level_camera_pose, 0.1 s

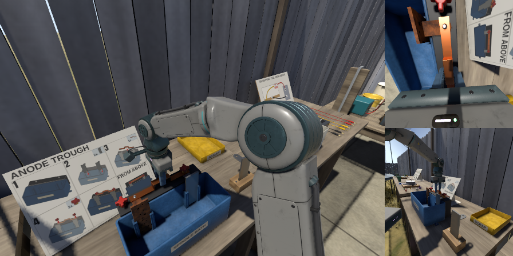R -113 499 447, 0 100 -1, -58 1 82, 21. Base. Camera 657, 0 53 85, 100 0 0
R472625362500600499442501582021 B500500500

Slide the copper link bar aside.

R472623362496600496442501582000
